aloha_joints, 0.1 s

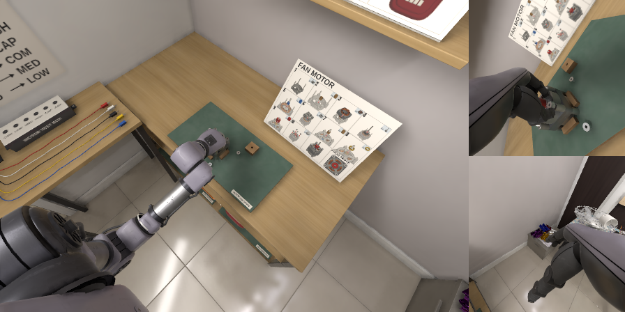R joints -3 7 135 -21 -100 67, 402 -362 246, 31 13 -94, 39 -92 0, 96, tips 15 -12 123, 26 105 124, 5 106 125, -16 106 122, -40 102 103. L joints -11 12 112 -7 -56 -4, 449 375 104, 16 35 -92, -99 11 -13, 3, tips 15 -34 124, 22 -59 125, 5 -44 72, -11 -40 63, -27 -37 57. Torso joints 480. Base. Head 43 63. Camera 206 43 833, 33 31 -89, 68 -73 0
[-0.186, 0.202, 1.960, -0.127, -0.975, -0.064, 0.03, 0.015, -0.034, 0.124, 0.022, -0.059, 0.125, 0.005, -0.044, 0.072, -0.011, -0.040, 0.063, -0.027, -0.037, 0.057, -0.051, 0.124, 2.349, -0.368, -1.749, 1.163, 1.00, 0.015, -0.012, 0.123, 0.026, 0.105, 0.124, 0.005, 0.106, 0.125, -0.016, 0.106, 0.122, -0.040, 0.102, 0.103, 0.480, 0.000, 0.000, 0.000, 0.754, 1.101]

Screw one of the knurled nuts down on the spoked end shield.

[-0.248, 0.461, 2.006, 0.394, -0.866, -0.416, 0.00, 0.016, -0.045, 0.120, 0.020, -0.046, 0.120, 0.005, -0.044, 0.069, -0.011, -0.040, 0.061, -0.027, -0.037, 0.055, -0.050, 0.120, 2.348, -0.373, -1.748, 1.161, 1.00, 0.015, -0.012, 0.123, 0.026, 0.105, 0.124, 0.005, 0.106, 0.125, -0.016, 0.106, 0.122, -0.040, 0.102, 0.103, 0.480, 0.000, 0.000, 0.000, 0.754, 1.101]
